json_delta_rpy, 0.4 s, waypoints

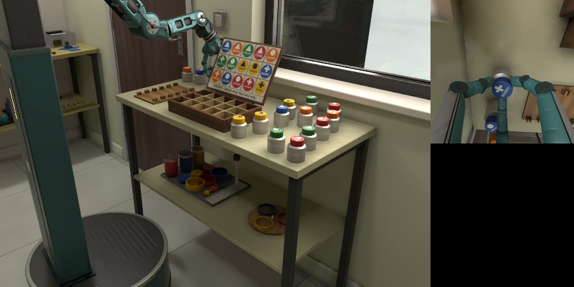R 620 98 56, 0 0 -100, -96 29 0, 36, tips 0 -26 152, 23 13 152, -24 14 152. Base. Camera -319 -1275 498, 51 75 -42, 82 -57 -1

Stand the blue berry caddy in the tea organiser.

{"arm": {"position": {"x": -0.9, "y": 1.9, "z": 6.3}, "rotation": {"roll": -0.2, "pitch": 0.0, "yaw": 0.0}, "grip": 0.13, "thumb": {"thumb_x": 0.0, "thumb_y": 7.3, "thumb_z": -2.1}, "index": {"index_x": -8.3, "index_y": -5.0, "index_z": -3.1}, "middle": {"middle_x": 8.8, "middle_y": -4.9, "middle_z": -3.1}}}
